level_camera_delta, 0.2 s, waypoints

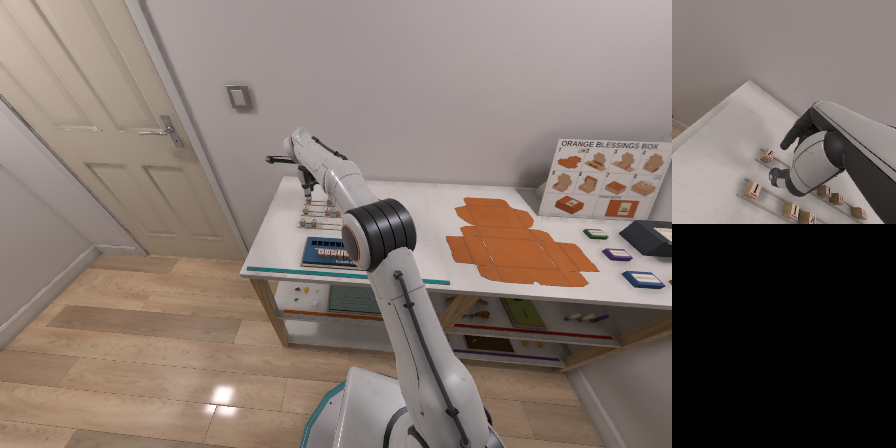R -106 556 757, 1 100 -1, 9 1 100, 23, tips 21 35 177, 21 98 178, 9 62 105, -14 57 94, -31 55 84. Base. Camera 633, 0 70 71, 100 0 0

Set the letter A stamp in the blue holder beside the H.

R489505512503499501501t500500500i500499500m500500500l500500499
